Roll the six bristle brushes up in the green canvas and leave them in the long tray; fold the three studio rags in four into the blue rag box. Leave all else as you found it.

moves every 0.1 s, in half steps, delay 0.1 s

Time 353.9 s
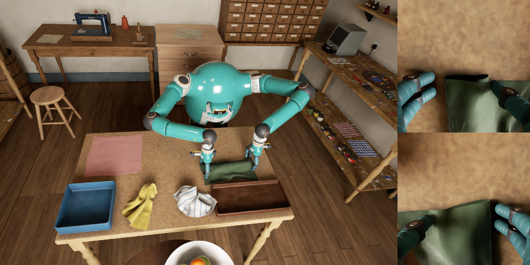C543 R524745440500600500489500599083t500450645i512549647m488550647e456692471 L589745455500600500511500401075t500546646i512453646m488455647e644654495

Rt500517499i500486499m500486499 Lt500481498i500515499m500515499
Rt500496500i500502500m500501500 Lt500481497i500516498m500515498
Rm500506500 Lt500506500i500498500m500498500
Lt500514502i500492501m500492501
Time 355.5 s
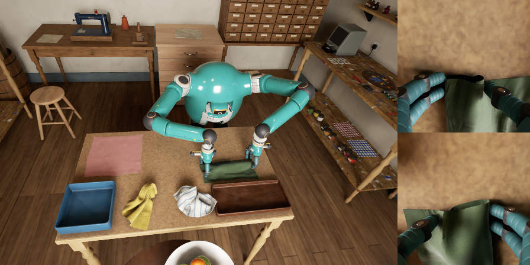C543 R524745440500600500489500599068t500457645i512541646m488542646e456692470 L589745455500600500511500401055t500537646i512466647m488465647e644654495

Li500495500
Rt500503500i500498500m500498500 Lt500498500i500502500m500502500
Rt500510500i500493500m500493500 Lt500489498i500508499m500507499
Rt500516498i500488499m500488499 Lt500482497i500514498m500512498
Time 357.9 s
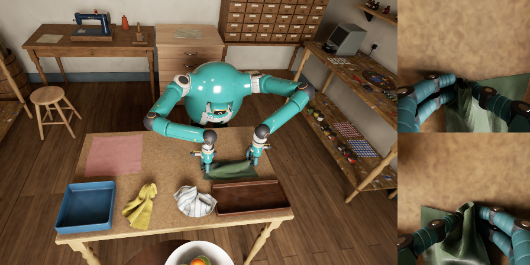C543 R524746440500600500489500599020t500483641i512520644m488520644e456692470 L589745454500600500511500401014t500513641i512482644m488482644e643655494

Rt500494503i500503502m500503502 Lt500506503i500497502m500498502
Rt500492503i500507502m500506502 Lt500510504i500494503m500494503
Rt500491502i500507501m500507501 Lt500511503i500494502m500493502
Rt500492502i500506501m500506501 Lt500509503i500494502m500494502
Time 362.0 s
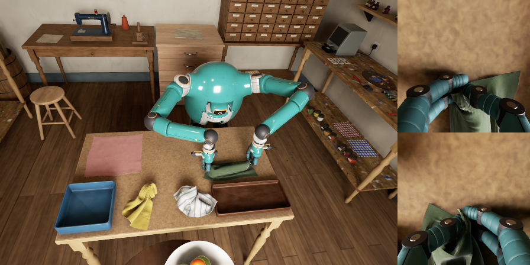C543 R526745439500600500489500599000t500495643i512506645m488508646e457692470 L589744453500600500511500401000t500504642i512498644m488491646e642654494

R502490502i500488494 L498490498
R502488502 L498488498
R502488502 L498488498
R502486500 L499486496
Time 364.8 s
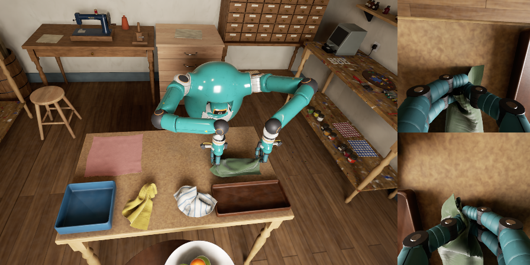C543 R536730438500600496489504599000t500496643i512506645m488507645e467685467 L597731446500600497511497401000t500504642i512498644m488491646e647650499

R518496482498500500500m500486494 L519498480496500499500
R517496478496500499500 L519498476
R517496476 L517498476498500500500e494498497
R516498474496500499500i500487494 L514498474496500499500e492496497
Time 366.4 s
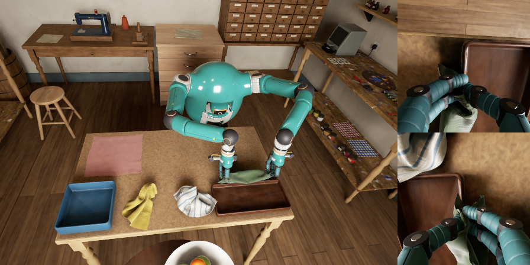C543 R545729416502599488489513599000t500496643i512506645m488507646e482683464 L606730423501599487511487401000t500504642i512498644m488491646e642655493

R504500472496500499500e514490500 L504500472496500499500
R504500472496500499500 L504502472
R503502474496500499500 L505502474496500499500
R503504476496500499500 L505504476
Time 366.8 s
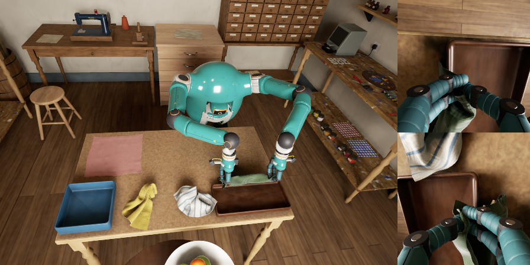C543 R545729409502599485489515598000t500496643i512506645m488507646e486682464 L607731416501599485511485402000t500504642i512498644m488491646e639658490

R503506476 L503506476496500499500
R503508476496500499500 L503510476
R503512476 L503512476496500499500
R503514478496500499500 L503514478
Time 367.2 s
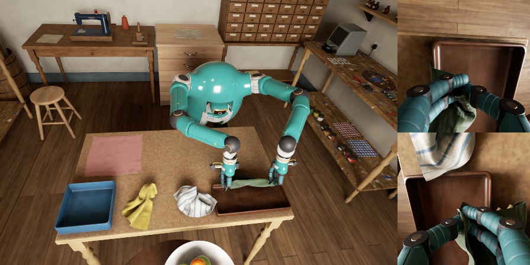C543 R546730404502598482489518598000t500496643i512506645m488507646e490682464 L607732411502599483511483402000t500504642i512498644m488491646e636661488

R503514480 L503514480
R502510482 L502512484498500500500
R502508486 L502508488
R501504492498500500500 L501504492
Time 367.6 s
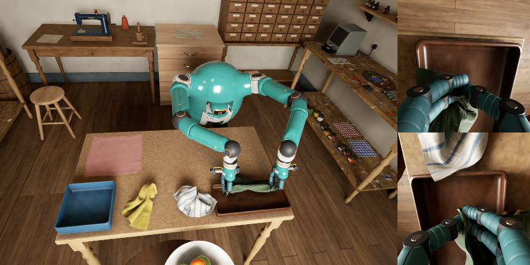C543 R546733400502598481489519598000t500496643i512506645m488507646e493683464 L608735407502598482511481402000t500504642i512498644m488491646e634664486

L500502498498500500500
hold
L500498500
hold
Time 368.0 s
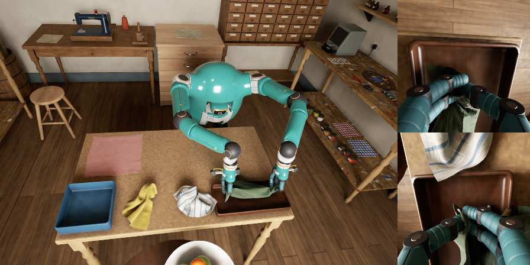C543 R546733399502598481489520597000t500496643i512506645m488507646e493683464 L608735406502598481511481403000t500504642i512498644m488491646e634664486

hold
hold
hold
hold
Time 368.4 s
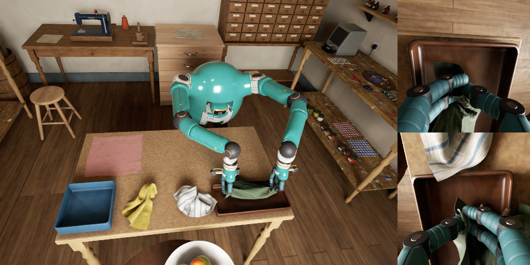C543 R547733399502598481489520597000t500496643i512506645m488507646e493683464 L608735406502598481511480403000t500504642i512498644m488491646e634664486

hold
R500500498 L500504498
R501500496 L501508496
R503500494 L501512492
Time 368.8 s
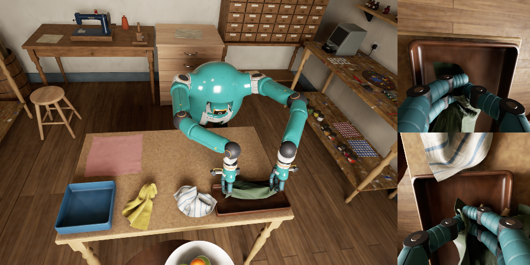C543 R546733399502598481489520597000t500496643i512506645m488507646e493683464 L608735406502598481511480403000t500504642i512498644m488491646e634664486

R503500492 L499514492
R501502492498500500500 L499516492
R499502492 L501516490498500500500
R499502492 L501514490
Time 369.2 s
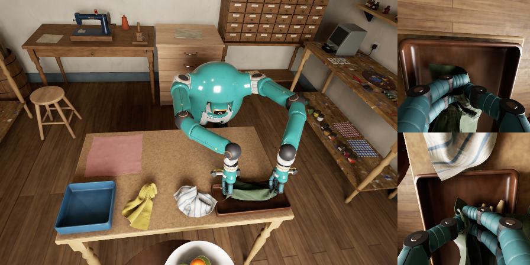C543 R547734398502598480489520597000t500496643i512506645m488507646e495683464 L608738405502598481511481402000t500504642i512498644m488491646e632667485

R501500492 L499512492
R501500492498502500500 L499510494498500500500
L501508496
R500500498 L500506498t500486493
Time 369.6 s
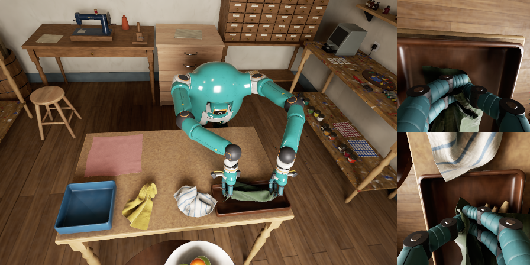C543 R547734396502598479489521597000t500496643i512506645m488507646e497683464 L608741403502598479511479403000t500504642i512498644m488491646e631669484

hold
hold
Li500509496m500517493
Lt500486492
hold
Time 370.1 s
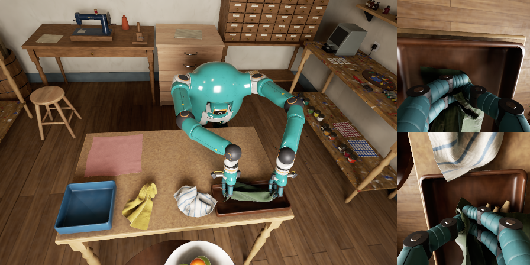C543 R547734396502598479489521597000t500496643i512506645m488507646e497683464 L608742403502598479511479403000t500504643i512498644m488491646e631669484

hold
Lt500492496i500504498m500512495
Lt500502500i500496501m500504498
Lt500508503i500492503m500499500
Lt500509502i500492502m500498500
Lt500508503
Lt500507501i500494501m500495500
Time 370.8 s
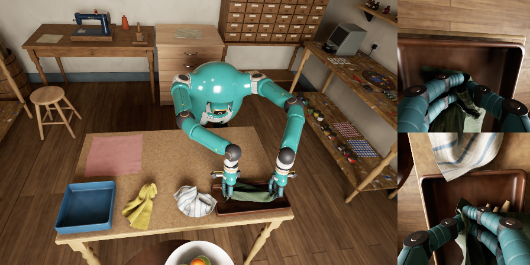C543 R547734396502598479489521597000t500496643i512506645m488507646e497683464 L608742403502598479511479403004t500511645i512491646m488490646e631669484

Lt500503500m500496500
hold
hold
Lt500503500i500496500m500497500
Li500497500
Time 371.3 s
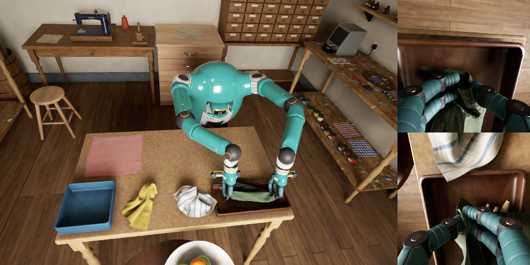C543 R547734396502598479489521597000t500496643i512506645m488507646e497683464 L608742403502598479511479403012t500515645i512486647m488486646e631669484

hold
hold
Lt500503500i500496500m500496500
Lt500503500
hold
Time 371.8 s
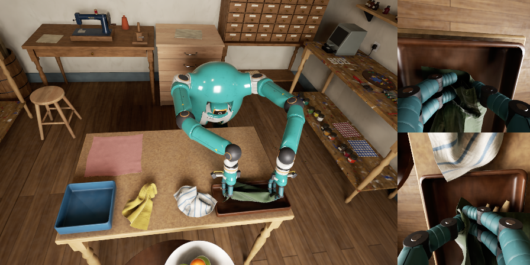C543 R547734396502598479489521597000t500496643i512506645m488507646e497683464 L608742403502598479511479403021t500520645i512481647m488481646e631669484

hold
Lt500504500i500496500m500496500
Li500497500m500497500
hold
Li500498500
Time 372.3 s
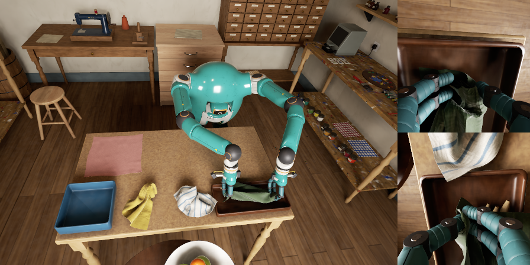C543 R547734396502598479489521597000t500496643i512506645m488507646e497683464 L608742403502598479511479403029t500524645i512478647m488478646e631669484

L500498500t500502500i500497500m500498500
L500494500t500501500i500496500
L500486502t500502500i500496500m500497500
L498476504i500498500m500498500
L493468505t500503500i500498500m500498500
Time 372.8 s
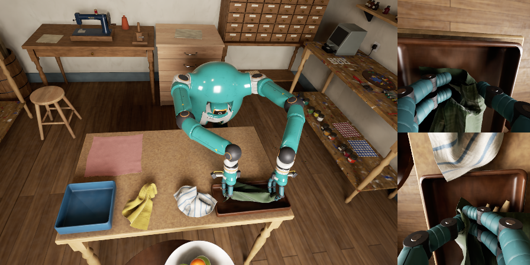C543 R547734396502598479489521597000t500496643i512506645m488507646e497683464 L608740403502598479511479403033t500525646i512475647m488476646e631668484

L493464507t500502500i500499500
L491460507t500503500i500498500m500497500
L491462507m500498500e493470505
L491464507t500501500e497476506
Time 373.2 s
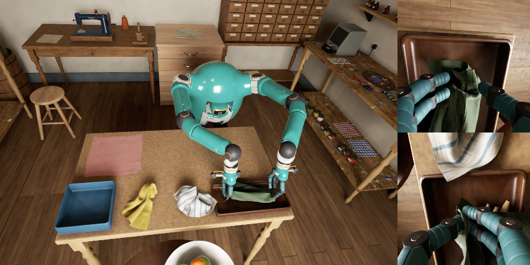C543 R547734396502598479489521597000t500496643i512506645m488507646e497683464 L606733404502598479511479403038t500528646i512473647m488474647e632664485

L491466509502500500500e497480506
L489468511e496480503
L485468510504500501500e494486503
L485470510504500501500e494490501
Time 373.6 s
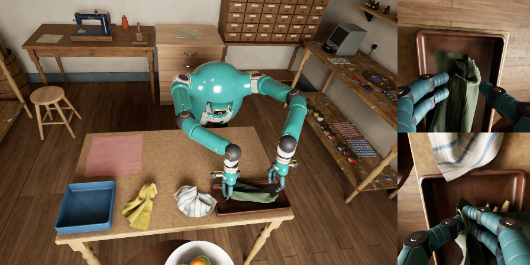C543 R547734396502598479489521597000t500496643i512506645m488507646e497683464 L604725406502598480511480403040t500529646i512472647m488472647e631659487

L487478510504500501500e494490501
L489480507
L495492505502500500500
hold
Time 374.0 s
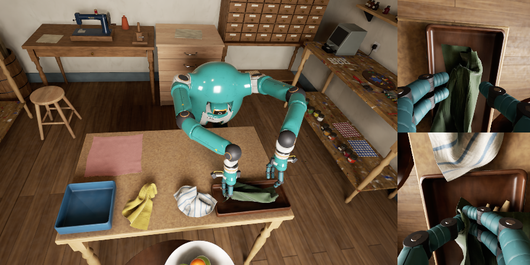C543 R547734396502598479489521597000t500496643i512506645m488507646e497683464 L601720408502598482511482402040t500529646i512472647m488472647e630656487

L500500500
hold
Lt500501500i500499500m500499500
R502494502 L502500500
R505488505 L504498501
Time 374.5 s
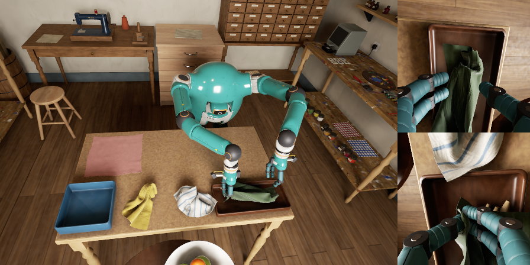C543 R547734396502598479489521597000t500496643i512506645m488507646e497683464 L601719408502598483511483402041t500529646i512472647m488472647e630656487

R505482505498500500500 L506496503
R505480505 L506494503t500501500i500499500m500499500
R505478507496500499500 L508494503
R507478507 L508494503i500499500m500499500
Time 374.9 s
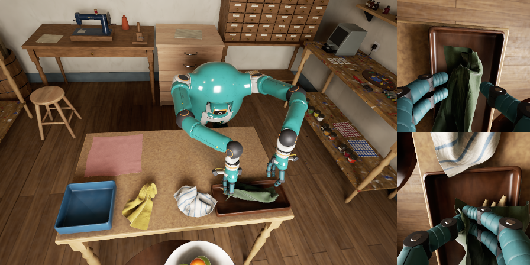C543 R548730397502597478490522597000t500496643i512506645m488507646e496682464 L602718409502598483511483402042t500530646i512471647m488471647e631656487

R507478507496500499500 L508494503m500499500
R507478507 L508494503t500501500i500499500m500499500
R507478507498500500500 L507494505m500499500
R509478509498500500500 L507494505t500501500i500499500m500499500
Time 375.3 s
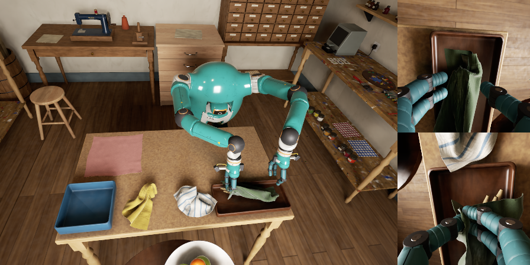C543 R550725398503597475489525596000t500496643i512506645m488507646e495680464 L604717410502598483511483402044t500531646i512470647m488470647e632655488

R509478509496500499500 L510494503t500501500i500499500m500499500
R509476509496500499500 L510494503t500501500i500498500m500498500
R511476509494500499500 L507494505t500501500i500499500m500499500
R513476512 L507494505t500501500i500499500m500499500
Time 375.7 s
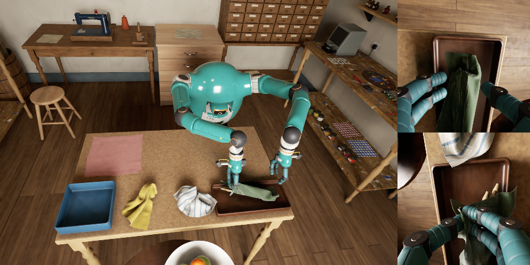C543 R552720400503596472490528596000t500496643i512506645m488507646e495678464 L606716410502598483511483402046t500532646i512469647m488469647e634654489

R513476512494500499500e496482501 L508496503t500501500i500499500m500499500
R513476510494500499500 L508496503t500501500
R511478509496500499500 L506496503t500501500i500499500m500499500
R511482509496500499500 L506496503t500501500i500499500m500499500
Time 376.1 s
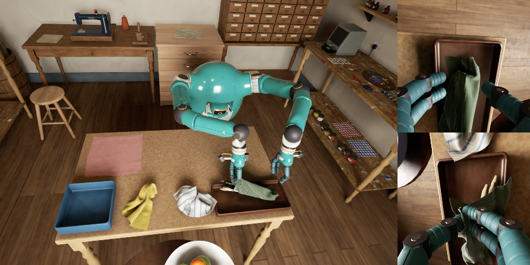C543 R555715402503595468490532594000t500496643i512506645m488507646e494674465 L607715411502598483511483402048t500533646i512468647m488468647e635653490

R509484507 Lt500501500i500499500m500499500
R505488505498500500500 L502498502
R504494502
hold
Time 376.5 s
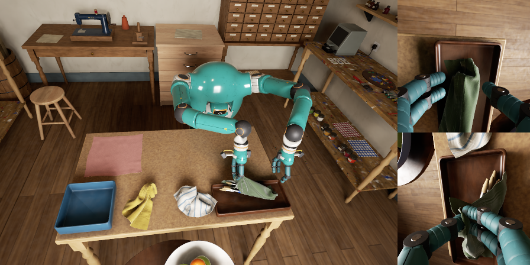C543 R556712403504594466490534593000t500496643i512506645m488507646e494673465 L608714412502598483511483402049t500534646i512468647m488468647e636653491

hold
hold
R500498500498500500500 L502500500
R504494501496500499500 L507498505498500500500
R510488503494500499500 L515498512496500499500
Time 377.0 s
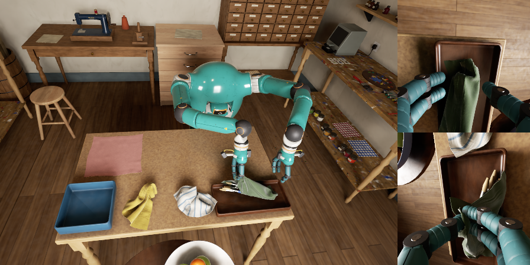C543 R557711403504594465490535593000t500496643i512506645m488507646e494673465 L608714412502598483511483402049t500534646i512468647m488468647e636653491

R516482504492500499500 L522496519494500499500
R518478504492500499500 L523494523492500499500
R520476505490500499500 L525494523492500499500
R520476505488500498500 L529494524492500499500
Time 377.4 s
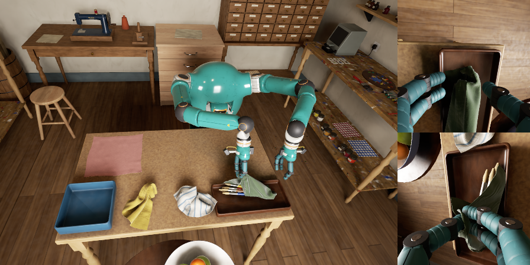C543 R560707404504591459490541591000t500496643i512506645m488507646e495671465 L614713416502597477511477403049t500534646i512468647m488468647e644650497

R520474503488500498500 L529496526492500499500
R522474503490500499500 L527494524492500499500
R522474505490500499500 L523494521494500497500
R522476505488500498500 L520496519494500499500
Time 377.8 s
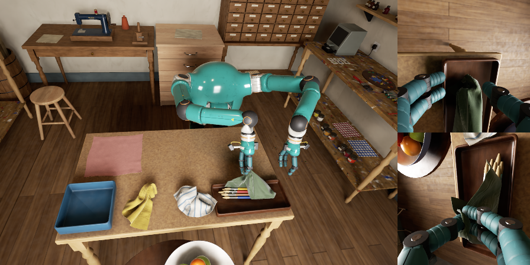C543 R564702404505588453490548587000t500496643i512506645m488507646e497669466 L619712421503596472511472405049t500534646i512468647m488468647e651649502

R522476505488500498500 L514498514496500499500
R520478505490500499500 L511498509498500500500
R520478505490500499500
R518478502490500499500
